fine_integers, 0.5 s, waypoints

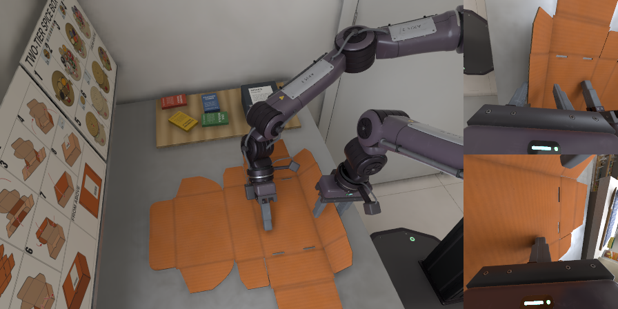R 625 -45 875, 1 67 -75, -1 75 67, 0. L 475 -29 920, 20 0 -98, 98 0 20, 51. Base. Camera 748 373 1653, -7 -65 -75, -99 16 -5
62488,-4509,87545,-31,29268,11160,0,47528,-2923,92031,21128,21109,2113,5137,0,0,0

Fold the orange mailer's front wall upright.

62277,-4497,86155,42,29452,10917,500,50045,-2896,91671,21908,21894,745,2604,-5,-4,-1
